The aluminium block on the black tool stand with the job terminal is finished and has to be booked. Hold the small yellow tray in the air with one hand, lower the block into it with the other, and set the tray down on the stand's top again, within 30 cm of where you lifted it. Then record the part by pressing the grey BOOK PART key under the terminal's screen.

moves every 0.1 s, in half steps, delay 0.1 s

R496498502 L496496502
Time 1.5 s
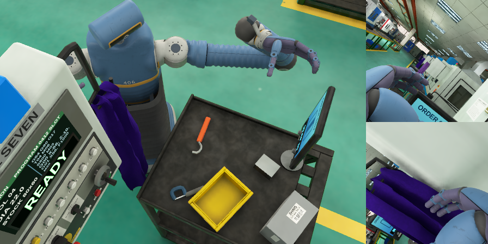C562 R407725389596492528528513405116t515473639i523611642m506611642r489611637e270820393 L575695396507498400401514492116t515527639i523389642m506389642r489389637e609796491

R494494510498500502500t500503501i500496500m500496500r500496500 L492504494500502498500t500497501i500504500m500504500r500504500
R491488522496502506500t500506502i500493500m500493500r500493500 L484516484502504492500t500494502i500507500m500507500r500507500
R489480536492502512500t500509502i500490500m500490500r500490500 L477526473502508488500t500491502i500510500m500510500r500510500
R487474546488504516500t500510501i500490500m500489500r500490500 L471536465504512486500t500490501i500510500m500511500r500510500
R489474552487504518500t500509503i500490500m500489500r500489500 L465544455503514482500t500491503i500511500m500511500r500511500e498534500
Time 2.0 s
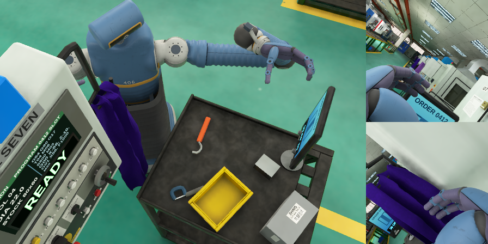C562 R406723394596499527526511404106t515481641i523602642m506602642r489603637e269815393 L572700392503499400402520497106t515519641i523398642m506398642r490397637e609797495

R492474556485504520500t500509501i500490500m500489500r500489500 L461550451505514478500t500491501i500511500m500511500r500511500e495564464
R496476554483506524500t500511500i500489500m500490500r500489500 L460558445505516476500t500489500i500511500m500510500r500511500
R504478554481506527500t500512500i500489500m500490500r500490500 L460564441505520474500t500488500i500510500m500510500r500510500
R512480556479506527500t500505500i500489500m500489500r500490500 L456566441505522472500t500496499i500510500m500511500r500510500
R519484551477506527500t500504500i500495500m500490500r500495500 L456566441507522470500t500497500i500505500m500510500r500505500e492556494
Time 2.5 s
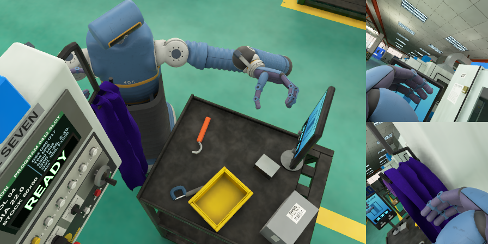C562 R406719408595523520520501402073t515497643i523584642m506585642r490585637e268795391 L561716377488505401409540513072t515503643i523415642m506415642r490415637e608811491

R523488543477506527500i500495500m500495500r500495500 L460564445507522468500t500496498i500505500m500505500r500505500e492544506
R531492539477506527500t500506499i500496500m500497500r500496500 L463562449507522470500t500493499i500504500m500503500r500504500e494536510
R537496535477506525500t500504501r500496500 L465558453507522470500i500504500r500504500e499526518
R545504529475506525500t500505501 L467558457507524470500t500495501e499512520
R551506523475506525500t500504500 L471554461507524470500t500495501e503498528
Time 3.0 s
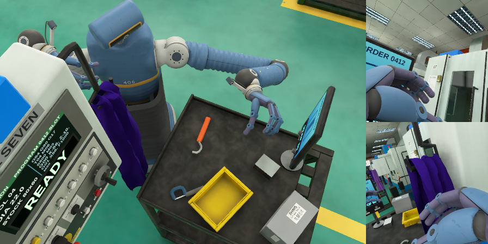C562 R414719417587548507516484403060t515502643i523577642m506577642r490578637e277771386 L551735362471517406429562533060t515499643i523423642m506423642r490422637e606821492

R557510520475506525500t500504500 L473550465507524470500i500503500m500501500e507482534
R560512516475506525500i500497500m500499500 L475548467507524470500t500501500i500501500m501500500e509462536
R566518512475506525500i500499500m501500500 L477546471507522470500t500499500i500499500m500499500e511444540
R570520508475506523500m500501500 L481544475507522470500m500499500e511424542
R574524504475506523500i500502500m500501500 L481542477507524468500i500499500e509414536
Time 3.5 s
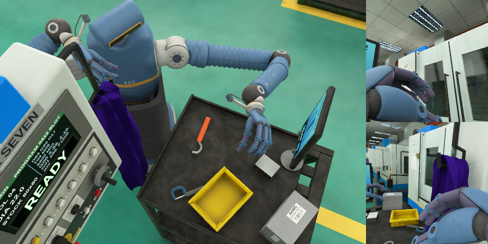C562 R431724420573567488517466408054t515507644i523575642m506576642r490577637e295749381 L544750353459533415458576549056t515495644i523424642m506423642r490423637e608814501

R576526500475504523500i500501500 L483540480507524470500e505420524
R574526496477504521500 L488532486507520472500e502442510
R570526494478504517500 L492528490507518476500e502472500
R572528492478504517500 L494528492505518476500
R576530492477504519500 L492526492505520474500
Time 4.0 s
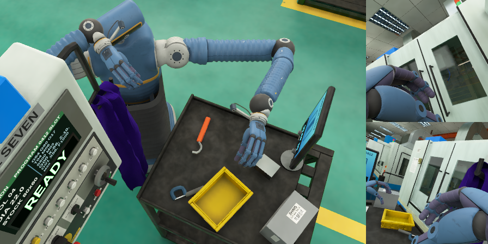C562 R451733417558576470522450416055t515507644i523576642m506577642r490577637e317733379 L540762349454549426488579560056t515494644i523423642m506423642r490423637e609798506

R580534490477504519500 L492526494507520472500
R586534488477504519500 L492528496507522470500e499542464
R588538484477504519500 L492530500507522470500e497552460
R588538484474502517500e591452521 L494528502507524470500e497550456
R578536484478502515500e571438538 L496522504507522472500
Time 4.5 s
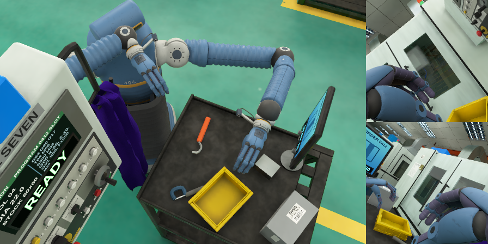C562 R474743412543577452529438427055t515507644i523576642m506577642r490577637e342722380 L540772348456565438521574564056t515494644i523423642m506423642r490423637e609805499

R562524486482502512500e561452532 L496514508505518476500
R546520489486502508500e556480514 L496514508505514480500
R540518489488502506500 L498512504504512484500
R532514491492500506500 L498504502502510488500
hold
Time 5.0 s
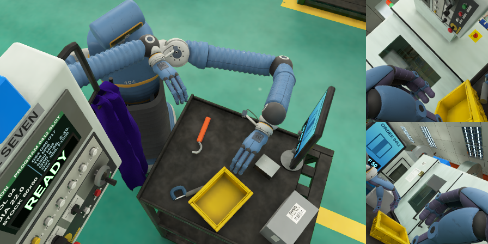C562 R489750407534573440535431436055t515507644i523576642m506577642r490577637e357711387 L540777349461576447544566562056t515494644i523423642m506423642r490423637e608811490

L498496504
hold
R496496504 L496496502
hold
hold
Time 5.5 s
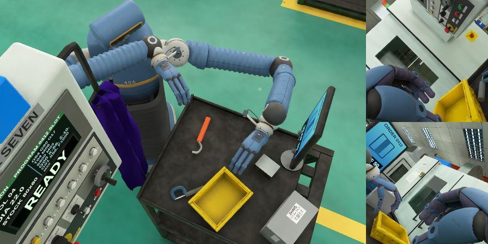C562 R490751407534573440536431437055t515507644i523576642m506577642r490577637e360711387 L540777350462576448545565561056t515494644i523423642m506423642r490423637e607812490

R496496502 L498494500
R496494504
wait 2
L496496502
hold
Le502488506
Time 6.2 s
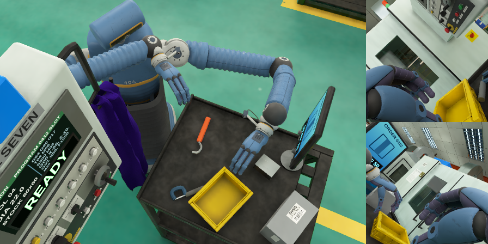C562 R490750407534573440536431437055t515507644i523576642m506577642r490577637e360711387 L540777350462576448545565561056t515494644i523423642m506423642r490423637e607812489

Le504472514
Le504466516
Le504470518
Le502472514
Le502474512
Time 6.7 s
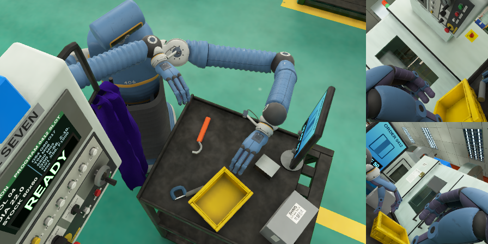C562 R490750407534573440536431437055t515507644i523576642m506577642r490577637e359711387 L540777350462576448545565561056t515494644i523423642m506423642r490423637e608805493

Le502476512
Le502482510
Le502484510
Le500484504
L496494502e500484504
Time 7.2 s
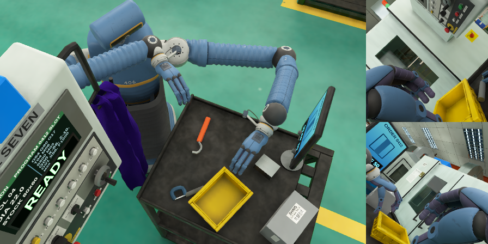C562 R490750407534573440536431437055t515507644i523576642m506577642r490577637e360711387 L540777350462576448545565561056t515494644i523423642m506423642r490423637e609799495

Le500486504
hold
hold
hold
L494506498502502498500t500499500i500501500m500501500r500501500
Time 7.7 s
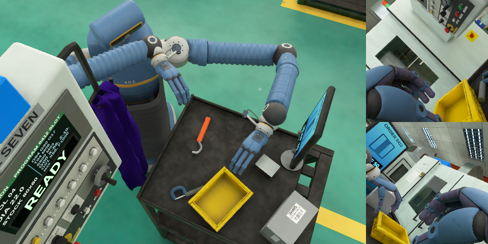C562 R490750407534573440536431437055t515507644i523576642m506577642r490577637e360711387 L540777350462576448545565561056t515494644i523423642m506423642r490423637e609796496

L490520496502506498500t500496500i500505500m500505500r500505500
L482542491502512498500t500492501i500508500m500508500r500508500
L478558487502516498500t500490501i500510500m500510500r500510500
L480560485502516500500t500497501i500502500m500501500r500505500
L484550484502514500500t500489501i499506499m500503499r500505500
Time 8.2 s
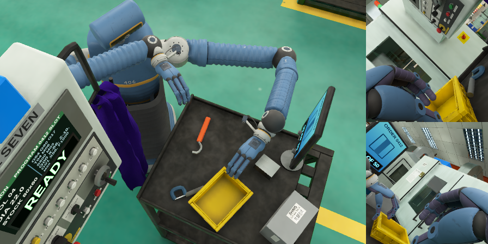C562 R490750407534573440536431437055t515507644i523576642m506577642r490577637e360711387 L537786348459578452551563559040t515487645i523431642m506431642r490431637e609799493

L486536488500510500500t499500500i500502500m500503500r500502500
L490524494500506500500t500498499i500503500m500505500r500502500
L494510498t500497500i500503500m500501500
L496502500500502500500t501483500i499509497m500503498
Lt501474500i499514496m500506498r500505500
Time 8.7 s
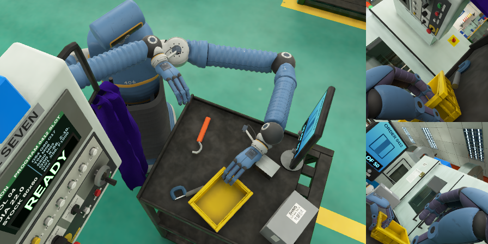C562 R490750407534573440536431437055t515507644i523576642m506577642r490577637e360711387 L534796345455578456555563555031t515482645i523436642m506435642r490435637e608804490

Lt500505499i501497501m500500501r499500500
Lt499514499i501493502m500498502r500499500
L496494502t499518498i501493502
Lt500506499i500497500
Lt500495500i500504500m500504500r500504500
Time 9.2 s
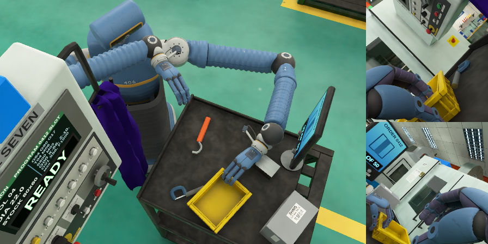C562 R490750407534573440536431437055t515507644i523576642m506577642r490577637e359711387 L534796345455578456555563554030t515481644i523436642m506436642r490436638e608804489

Lt500495500i500506500m500505500r500505500
Lt500495500i500505500m500505500r500505500
Lt500495500i500505500m500505500r500505500
Lt500495500i500505500m500505500r500501500
Lt500495500i500505500m500505500r500499500
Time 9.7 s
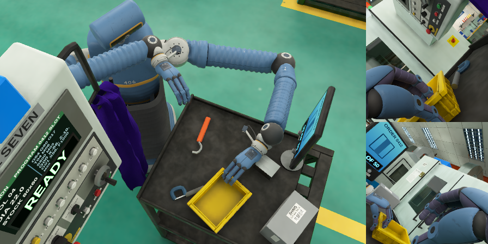C562 R490750407534573440536431437055t515507644i523576642m506577642r490577637e360711387 L534796345455578456556563554019t515476644i523441642m506442642r490441638e608804489

Lt500501500i500506500m500506500
Lt500496500i499503499m500502499r500501499
Lt501485499i498507496m500504497r500502499
Lt502472498i497511494m500505496r500503499
Lt502472497i498513494m499507496r500503499
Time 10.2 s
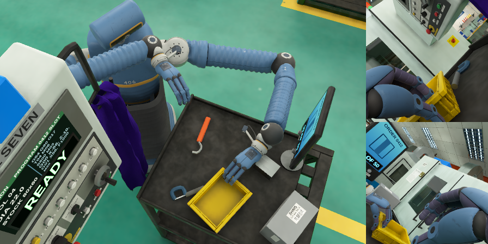C562 R490750407534573440536431437055t515507644i523576642m506577642r490577637e360711387 L534796345455578456556563554011t515471644i523445642m506446642r490441637e608804489

Lt502475496i498517493m499511495r500504499
Lt502478497r500505498
Li497518493
hold
hold
hold
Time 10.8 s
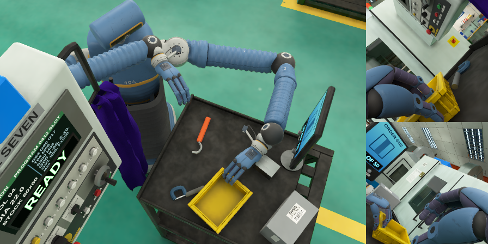C562 R490750407534573440536431437055t515507644i523576642m506577642r490577637e360711387 L534796345455577456555563554006t515467645i524446643m506446642r489442637e608804489

hold
Lt501477496
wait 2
L496482504e500492496
L496466506
L494440514
L491420524500502500500
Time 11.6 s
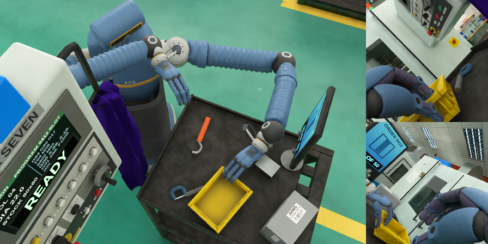C562 R490750407534573440536431437055t515507644i523576642m506577642r490577637e360711387 L534792346455578456555563555006t515468645i524446643m506447642r489442637e608802489

L485412548498506500500
L478422573496510502500
L473444593496512504500
L471466601496514506500
L469478605496514506500
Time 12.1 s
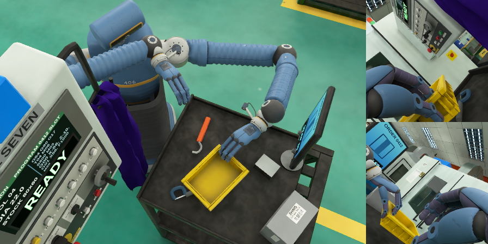C562 R490750407534573440536431437055t515507644i523576642m506577642r490577637e360711387 L529774363451576458558565549006t515468645i524446643m506447642r489442637e609797496

L467482607496514506500
L467484609496516506500m500509496r500503499e489446604
L469486603496516506500e485454598
L476488579498512504500e486468574
L484490554498508502500e489484548
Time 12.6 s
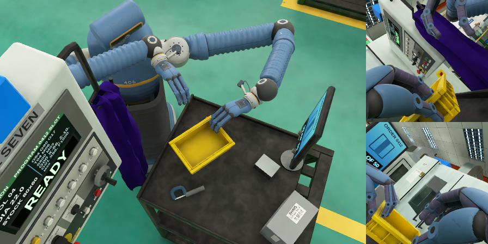C562 R490750407534573440536431437055t515507644i523576642m506577642r490577637e359711387 L521771390442573463561569539006t515468645i524446643m506446643r489442637e607784523

L485492540498506502500e495508530
L485492540498506504500e497524526
L487492538e497526522
L489492534500504502500e496522516
L491492524500504500500i496517492r501505498e498514510
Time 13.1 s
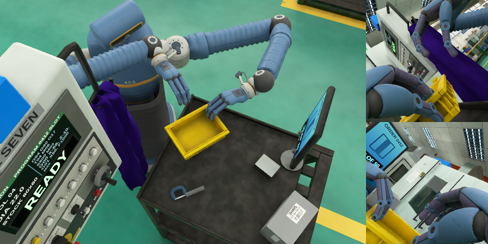C562 R490750407534573440536431437055t515507644i523576642m506577642r490577637e360711387 L518769401439571465561570536006t515468645i524446643m506447643r489442637e606786532

Le500510504
hold
hold
R498498502t499500500 L498496502498500502500
R498506496t499504500i500496500m500496500r500496500
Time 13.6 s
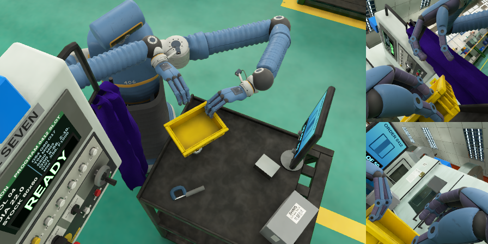C562 R490750407534573440536431437055t515507644i523576642m506577642r490577637e359711387 L517769403439571466562570535006t515468645i523446643m506447643r490443637e606788533

R502518488500498500500t500507501i500492500m500493500r500493500
R505538474500494500500t500510501i500490500m500490500r500490500
R507554464502492500500t500505500i500495500m500495500r500495500
R509558466502494500500t500504500i500495500m500495500r500495500
R509550474t500500499i500499500m500499500r500497500
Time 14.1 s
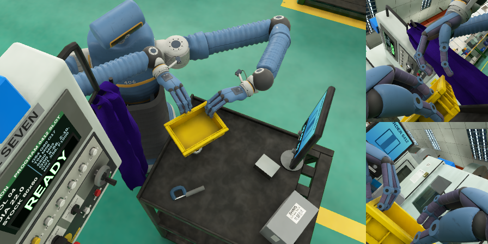C562 R492760401536573442538432437037t515516644i523567642m506568642r490568637e358717383 L517769403438571465561571535006t515468645i523446643m506447643r490443637e605788534

R508538486t500507501i500495499m500497499
R504526494t500501500i500499500m500499500
R500512498t500505500i500497499m500498499
Rt500499499i500501500m500499500
hold
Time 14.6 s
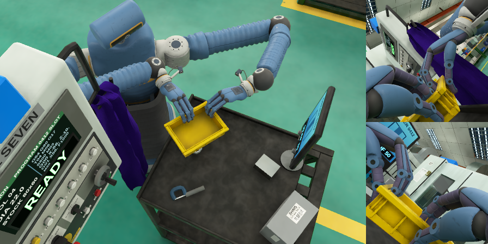C562 R494769397536573442539432438028t515520645i523563642m506565641r490565637e361722379 L517769403438571465561571535006t515468645i523446643m506447643r490443637e605788534

Rt500498500
R498496502
Rt500498500
Rt500504500i500498501m500497501r500497500
Rt500505500i500496501m500496501r500495500
Rt500505500i500495500m500495500r500495500
Rt500499500i500494500m500494500r500495500
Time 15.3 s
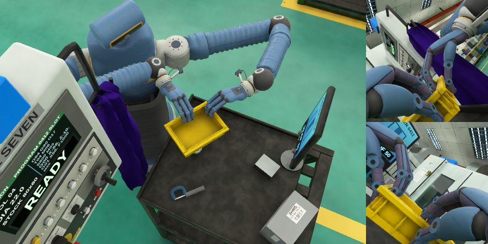C562 R494769397536573442539432438024t515522644i523561643m506561643r490561637e361722379 L517769403438571465561571535006t515468645i523446643m506447643r490443637e605788534

Ri500494500m500494500r500495500
Ri500495500m500495500r500495500
Rt500499500i500494500m500494500r500495500
Ri500494500m500494500r500495500
Ri500494500m500494500r500499500
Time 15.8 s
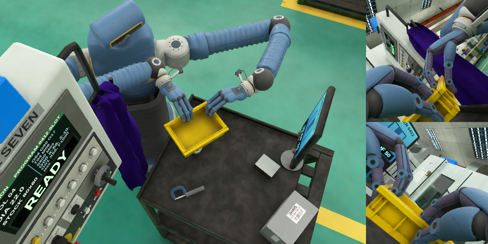C562 R494769397536573442539432438017t515520644i523552643m506552642r490554638e361722379 L517769403438571465561571535006t515468645i523446643m506447643r490443637e605788534

Ri500494500m500494500
Rt500510500i499496497m500498498r500498499
Rt501522500i498491495m500497497r500497499
Rt502531499i497488493m500495496r500496498
Rt502527499i497487494m499493496r500496498
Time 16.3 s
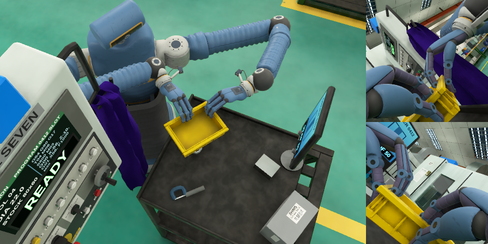C562 R494769397536573442539432438010t515524645i523548642m506549642r490553638e361722379 L517769403438571465561571535006t515468645i523446643m506447643r490443637e605788534

Rt502526497i496485493m499491495r500495498
Rt502525497
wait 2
R496496502500500500500
Lt500482498i497513494m500506497r500503499
Lt500494499i499505498m500502499r500501500
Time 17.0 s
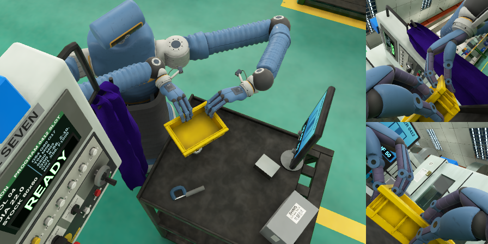C562 R493769397536574443539432438008t514525645i523548642m506548642r489553638e360722379 L517769403438570465561571535006t515468645i523446643m506447643r490443637e605788534

Lt500501500i501500500m500499500r500499500
Li501500500
Lt500501501i500500499r500499499
Li499500499m500500499
Lt500503500i499498499m500497499r500497500
Lt500508500i499494500m500492499r500493500
Lt500513499i499491499m500489499r500490500
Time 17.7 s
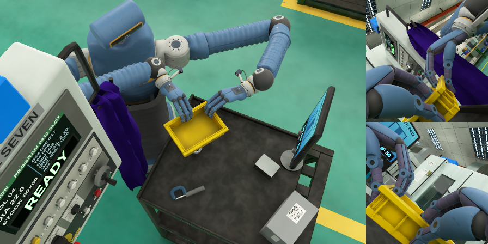C562 R493769397536574443539432438008t514525645i522548642m506548642r489553638e360722379 L517769403438570465561571535012t515471645i523443643m506444643r490440637e605788534

Rm500492497 Lt500508500i500493500m500493500r500494500
R498496502 Li500498500m500498500r500499500
Lr500503500
Lm500502500
Lt500500499r500502500
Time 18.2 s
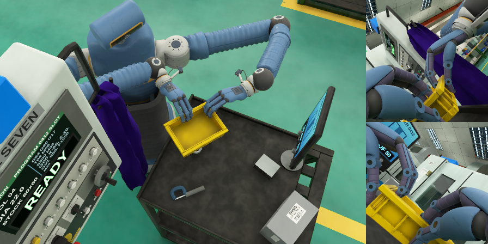C562 R494769397536574443539432437008t514525645i522548642m506548642r489552637e360722379 L517769403438570465561571535031t515481645i523435642m506435642r490433637e605788534

hold
hold
hold
Ri497486494r501495498 L502486504500500498500t500502500i500499500m500498500r500499500
L508470506500500496500t500506500i500496500m500495500r500496500
L520446509500498494500t500509500i500492500m500492500r500492500
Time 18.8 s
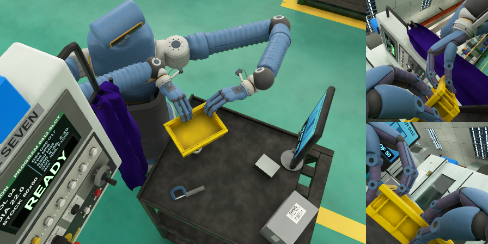C562 R494769397536574443539432437008t514525645i522549642m506548642r490552637e360722379 L518768404439571465562571534031t515481644i523435642m506435642r490434637e605788534

L532426511500494492500t500511499i500490500m500490500r500490500
L546422503500488484500t500511499i500489500m500489500r500489500
L558428486499484476500t500511498i500489500m500489500r500489500
L561454468499482472500t500511498i500489500m500489500r500489500
L559484456499480470500t500511498i500489500m500489500r500489500
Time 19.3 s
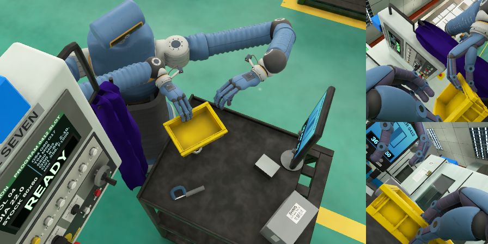C562 R493769397536574443539432437008t515525645i522549642m506547642r490552637e360722379 L531751402453579460568561540063t515497643i523419642m506419642r490418637e607787528

L555506448499478468500t500512499i500490500m500489500r500490500
L550516445497478466500t500511501i500490500m500489500r500490500
L548526443497480466500i500490500m500490500r500490500
L548532441499480466500t500510499
L550538437499478466500t500508498
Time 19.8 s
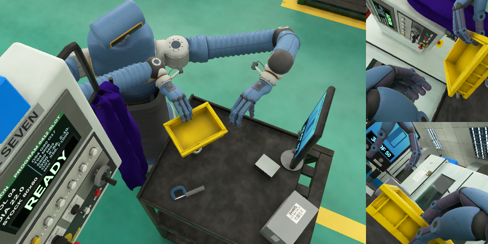C562 R494769397536574443539432437008t515525645i522549642m506547642r490552637e361722379 L548756387485587453574541554095t515512644i523402643m506402642r490401638e609788516

L550544433497478466500t500506498
L550550431497480468500t500501499
L548556431499480468500t500499499
L544556437499482472500
L536552445497486476500
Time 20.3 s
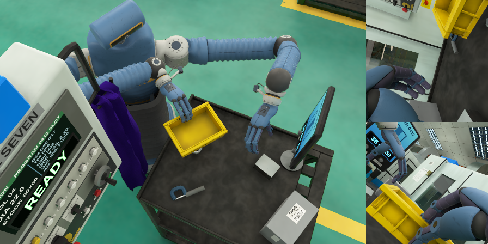C562 R494769397536574443539432437008t515525645i522549642m506547642r490552637e360722379 L564769368519586453571521567102t515517641i523400642m506400642r490400638e609790504

L525538461498490482500
L511522478500494488500
L502508490500498494500
L498502498
hold
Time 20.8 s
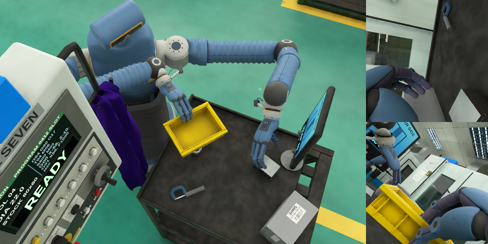C562 R494769397536574443539432437008t515525645i522549642m506547642r490552637e361722379 L570777360532583454568513572102t515517641i523400642m506400642r490400638e609792499

hold
L500508498
L504522494
Ri498486494m499493496r500497499 L508544488
L510560484498498500500
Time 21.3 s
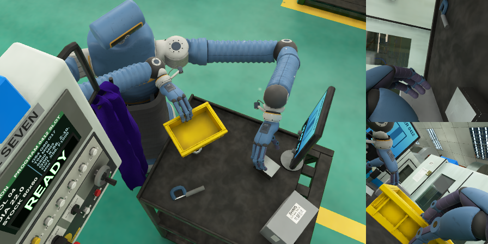C562 R494769397536574443539432437008t515525645i522549642m506547642r490552637e361722379 L571781359532583454568513572102t515517641i523400642m506400642r490400638e609792500

L508564488
L506556494
Ri497487495r500495498 L502542496
L498530498
L498514500
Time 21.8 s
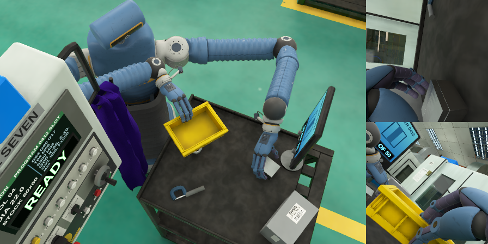C562 R494769397536574443539432437008t515525645i523549643m505548642r490552638e361722379 L573796356532583454568514572102t515517641i523400642m506400642r490400638e609793505

hold
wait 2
Lt500495500i500503500m500503500r500503500
Lt500495503i500504500m500505500r500505500
Lt500495502i500504500r500505500
Lt500494499i500504500m500505500r500505500
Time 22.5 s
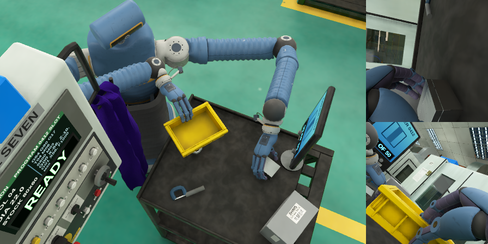C562 R494769397536574443539432437008t515525645i523549643m505548642r489552638e361722379 L573798356532583454568514572095t515514643i523404642m506404642r490403637e609793505

Lt500496500i500504500m500505500r500505500
Lt499502500i500504500m500505500r500505500
Lt499503502i500504500m500505500r500505500
Lt500497499i500504500m500505500r500505500
Li500504500m500505500r500505500
